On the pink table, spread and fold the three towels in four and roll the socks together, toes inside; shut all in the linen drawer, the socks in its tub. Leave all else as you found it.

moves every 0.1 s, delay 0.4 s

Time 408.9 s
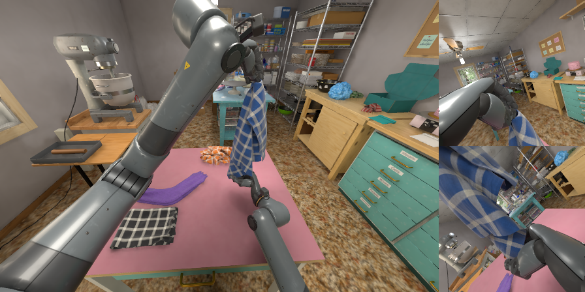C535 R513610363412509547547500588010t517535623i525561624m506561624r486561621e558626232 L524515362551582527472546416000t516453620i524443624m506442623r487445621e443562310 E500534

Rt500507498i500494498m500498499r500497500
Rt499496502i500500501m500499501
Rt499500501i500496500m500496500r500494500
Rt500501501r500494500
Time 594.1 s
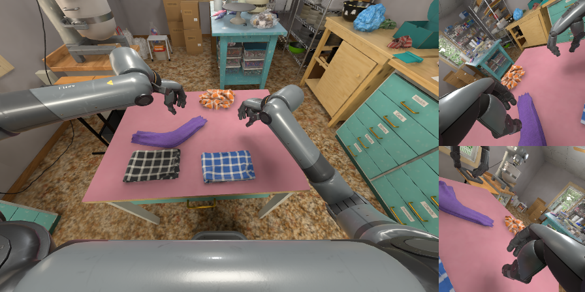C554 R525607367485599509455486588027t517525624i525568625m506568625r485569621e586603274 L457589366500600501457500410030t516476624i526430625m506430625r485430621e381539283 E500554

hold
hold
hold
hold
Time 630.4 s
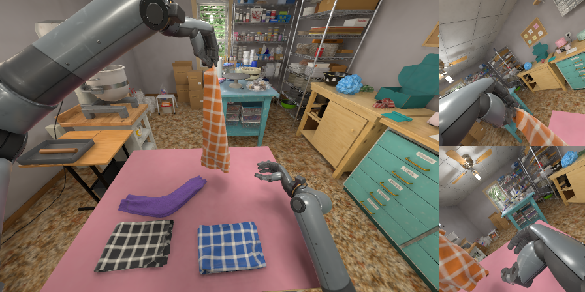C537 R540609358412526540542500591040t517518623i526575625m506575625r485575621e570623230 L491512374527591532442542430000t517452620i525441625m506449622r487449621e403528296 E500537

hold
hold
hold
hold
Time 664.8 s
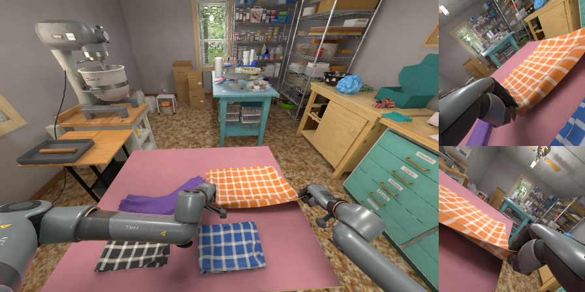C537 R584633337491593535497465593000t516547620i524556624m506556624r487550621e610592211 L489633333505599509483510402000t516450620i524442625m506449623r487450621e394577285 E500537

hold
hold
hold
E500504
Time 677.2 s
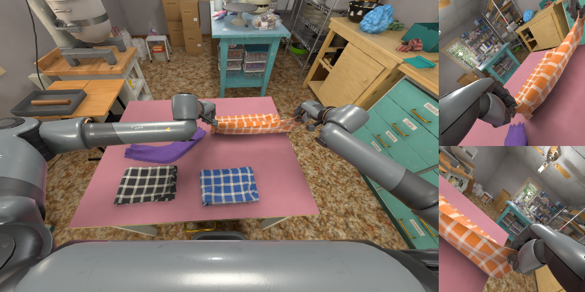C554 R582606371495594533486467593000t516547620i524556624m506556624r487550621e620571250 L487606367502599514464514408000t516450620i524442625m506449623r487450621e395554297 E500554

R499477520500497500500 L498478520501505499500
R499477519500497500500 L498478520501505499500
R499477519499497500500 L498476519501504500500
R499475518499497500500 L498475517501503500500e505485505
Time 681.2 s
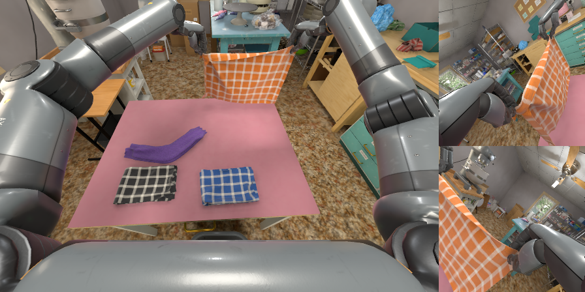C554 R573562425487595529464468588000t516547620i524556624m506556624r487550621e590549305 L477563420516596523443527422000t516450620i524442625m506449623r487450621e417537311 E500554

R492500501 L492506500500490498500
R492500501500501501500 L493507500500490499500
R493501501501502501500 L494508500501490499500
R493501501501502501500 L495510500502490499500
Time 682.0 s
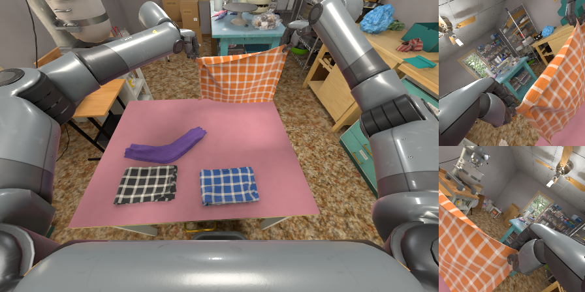C554 R565562426486594531470466589000t516547620i524556624m506556624r487550621e589552305 L470568421513595529471531410000t517450620i524442625m506449623r487450621e410540308 E500554

R511502498501502501500 L512515494500494500500
R515502497502502500500 L516512492500496501500
R516501496501502500500 L518510490500497501500
R515502495500502500500 L518510489500498500500
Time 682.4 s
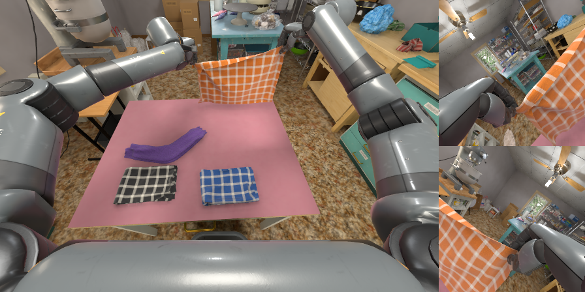C554 R563563426486593533472465589000t516547620i524556624m506556624r487550621e590553304 L469575421508594533485534407000t517450620i524442625m506449623r487450621e410545308 E500554

R514502495 L516510489
R513503495501501500500 L515510489499500500500
R513504495501502500500e510502492 L515510487
R513505494500502500500e510501492 L514509485499500500500
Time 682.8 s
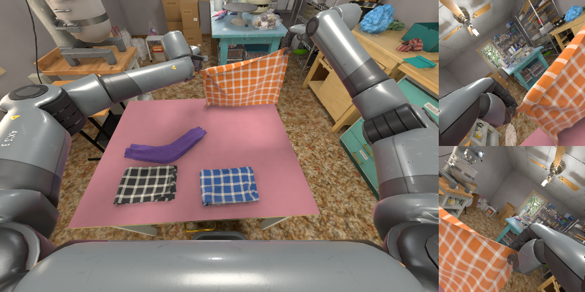C554 R569564425487593534475463590000t516547620i524556624m506556624r487550621e593555301 L476581417506594533490534406000t517450620i524442625m506449623r487450621e412548309 E500554

R511507492499502500500e510502491 L512509484
R509509489 L508508484499500500500
R507511486500501500500 L505508484498500500500
R505513484500501500500 L503506486e495499498
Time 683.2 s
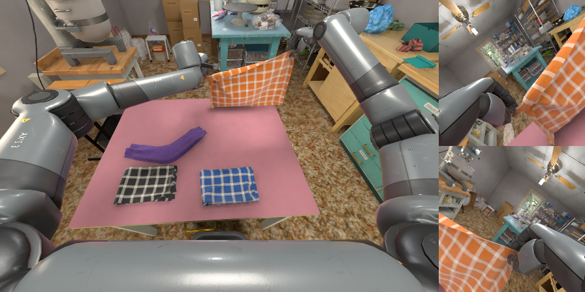C554 R575566423488593536477462590000t516547620i524556624m506556624r487550621e597556298 L483585412506594532491533406000t517450620i524442625m506449623r487450621e413551309 E500554

R504514484499501500500 L502505488499500501500
R503514484499501500500 L501504489
R503515484 L500504489498500500500
R502515484500501500500 L500504490
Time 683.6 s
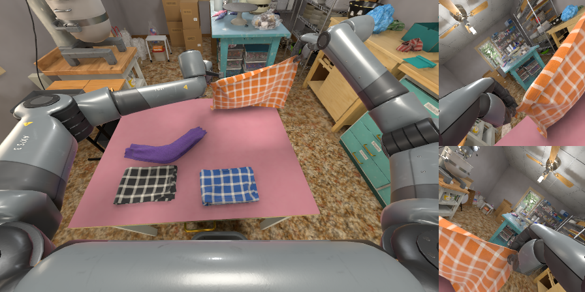C554 R579571418489593535479463591000t516547620i524556624m506556624r487550621e603559292 L486589405506595531491531405000t517450620i524442625m506449623r487450621e411552308 E500554

R502514483 L501505489499500500500
R502514483499501500500 L501505488499500500500
R501514483 L500505487499500500500
R501514483499501500500 L500506487499500500500
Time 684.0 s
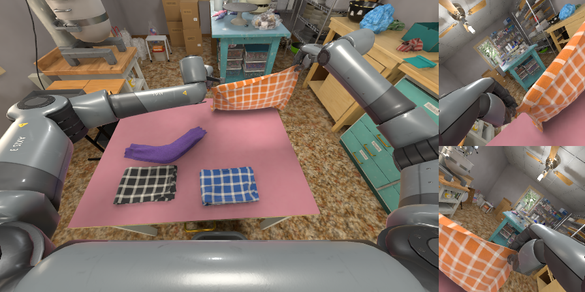C554 R580577410489593535481464591000t516547620i524556624m506556624r487550621e608562285 L487590400505596529491529405000t517450620i524442625m506449623r487450621e409552307 E500554

R501513483 L500507486498500500500
R501513482499501500500 L500507486
R501513482 L500507486
R500513482500501500500 L500507486499500501500e494500496
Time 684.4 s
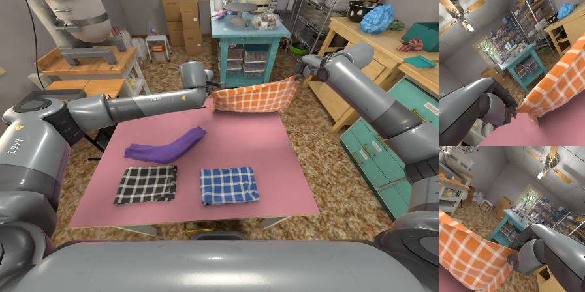C554 R581584403490593534482465592000t516547620i524556624m506556624r487550621e613565277 L487593395505596528491528405000t517450620i524442625m506449623r487450621e407553305 E500554

R500513483 L500507486e495498497
R500512484499501500500 L500507487499500500500
R501509486 L500507488
R500507490 L500504491499500500500
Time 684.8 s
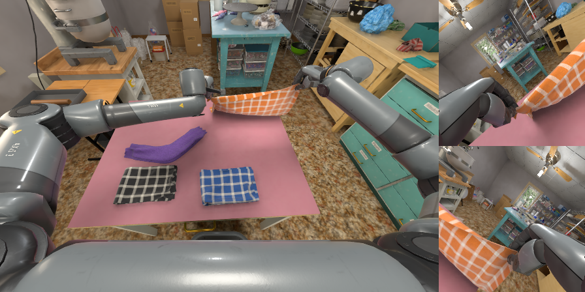C554 R582589395490594534483465592000t516547620i524556624m506556624r487550621e616567270 L487596388505596526491527404000t517450620i524442625m506449623r487450621e404554304 E500554

R500505493 L500503494
R500503496
hold
hold
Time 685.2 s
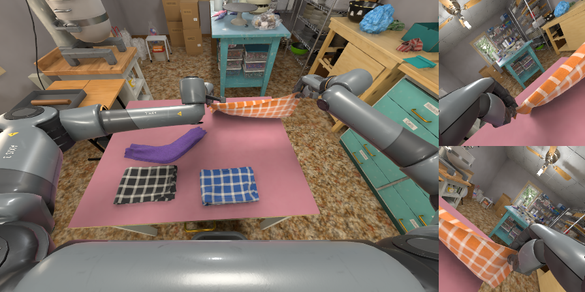C554 R582595388491594533485466593000t516547620i524556624m506556624r487550621e618568264 L487599383505597525491526404000t517450620i524442625m506449623r487450621e402555303 E500554

hold
hold
R500502496500501500500 L500500496
R500504493500502500500 L500502493
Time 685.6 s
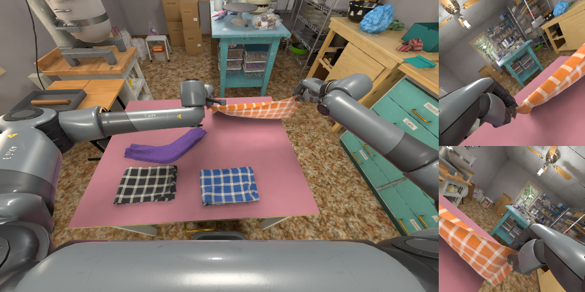C554 R582596387491594533485466593000t516547620i524556624m506556624r487550621e618568263 L487600382505597525491525404000t517450620i524442625m506449623r487450621e402556302 E500554

R501507489500502500500 L500504489499500500500
R501509485500503501500 L500505486
R501511482500503501500 L500506484499500499500
R501512481500503500500 L501507482
R500513481500503500500 L500508482498500500500
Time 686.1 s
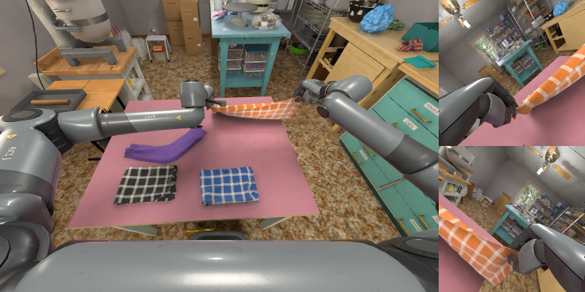C554 R582597385491594533486466593000t516547620i524556624m506556624r487550621e619569260 L487601380505597525491525404000t517450620i524442625m506449623r487450621e401556301 E500554

R500514481 L500509482498500500500
R501513481500501501500 L501510482498500500500e495501496
R501513481 L501510482498500500500
R500513481500501500500 L501509482497500500500
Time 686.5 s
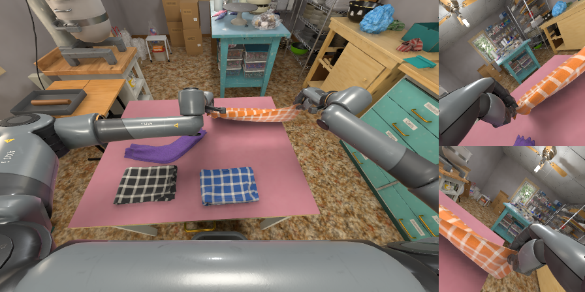C554 R582602377492594533491466594000t516547620i524556624m506556624r487550621e620571252 L487604373506597523491523403000t517450620i524442625m506449623r487450621e399558299 E500554

R500513481e501502482 L500510481497500500500
R500513481 L500512481497500500500
R501513481 L501512481
R501513481 L502513481497500501500
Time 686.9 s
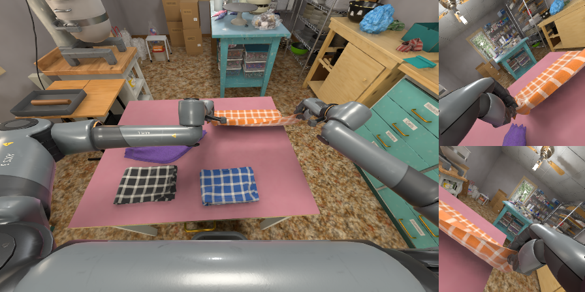C554 R583608369492594534493466594000t516547620i524556624m506556624r487550621e620574244 L488608365506598520491520403000t517450620i524442625m506449623r487450621e397560298 E500554

R501514481 L501514482497500501500
R501515482 L501514483497500500500
R500515483 L500515483497500500500e498504497
R499515483 L500515483497500500500
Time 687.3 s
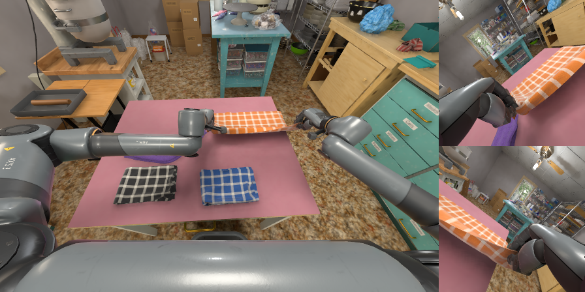C554 R583614360492594534494466594000t516547620i524556624m506556624r487550621e620575235 L488613356506598516491517402000t517450620i524442625m506449623r487450621e396562296 E500554

R500517483501500500500 L500516484498500501500
R500519486502500500500 L500518486498501501500
R500520489502500500500 L500519490
R500520493503500500500 L500519494499500500500
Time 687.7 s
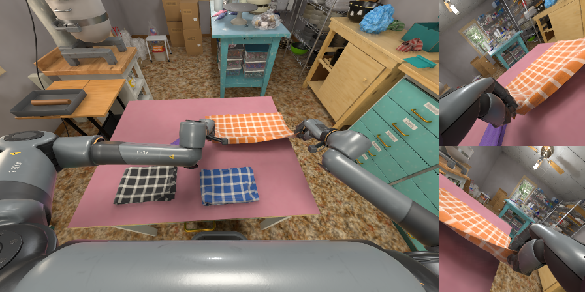C554 R583620352492594534494466594000t516547620i524556624m506556624r487550621e618577227 L488620348506599512491512401000t517450620i524442625m506449623r487450621e395565294 E500554

R499518497503500500500 L500518497
R499514499 L501513499
R500509500501500500500 L500509500
R500505500
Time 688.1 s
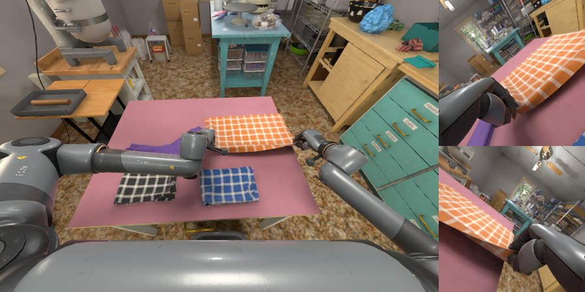C554 R583628347492593537494463593000t516547620i524556624m506556624r487550621e613584220 L488628343505599510490510401000t517450620i524442625m506449623r487450621e396569293 E500554

L500501500
hold
hold
R501499499t505523488 L500500499t504479488i498521490
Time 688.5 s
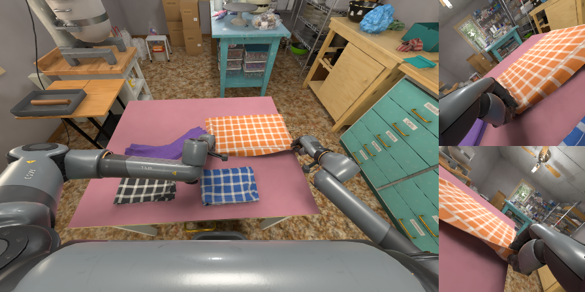C554 R583633347492592539494460591000t516547620i524556624m506556624r487550621e610588219 L488633342505599509490510401000t517450620i524442625m506449623r487450621e396572292 E500554

R501499498t504515493i499486494m500493497r500502500 Lt503486493i499517493m500503499r500498500
R501499497t502499500i500496498m500500499r499507500 L499500499t501503501i500506498m500496501r499493500
R500499497t501490503i500502500m500502500r499508500 Lt500513504i500501499m500494502e499496501
R500499497t501483503i501507500m500507500r499508499 L499499499t500520504i500495499m500490501r499490500
R501500498t500486503i500504500m500504501r500505500 Lt500517504i500500499m500495501r500497500
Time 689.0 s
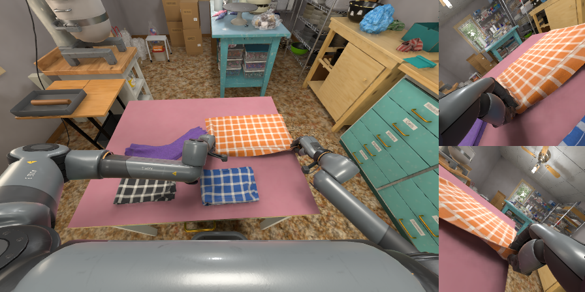C554 R583633346492592539494460591000t516547620i524556624m506556624r487550621e610588219 L488633342505599509490510401000t517450620i524442625m506449623r487450621e396572292 E500554

R501500498t500489501i501507500m500507500r499508500 Lt500514502i501494500m500493501r499494500
R501499497t500497500i500503500m500503500r500504501 Lt500503500i500498500m500497500r500497500
R500499497t500496500i501506500m500506500r499506500 L500499499t500505499i501493500m500493500r499493500
R500500497t500499500i500503500m500502500r500503500 Lt500499499i500499500m500498500r500498500
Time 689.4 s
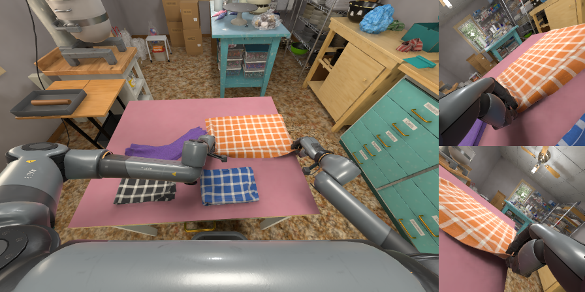C554 R583633345492592539494460591009t517535623i525560624m506560624r486559620e610588218 L488633342505599509490510401007t517464623i525440624m506441624r486441621e396571292 E500554

R500499497t500495500i500505500m500505500r499506500 L499500499t500505500i501494500m500494500r499494500
R500499498 L499500499
Lm500496500
hold
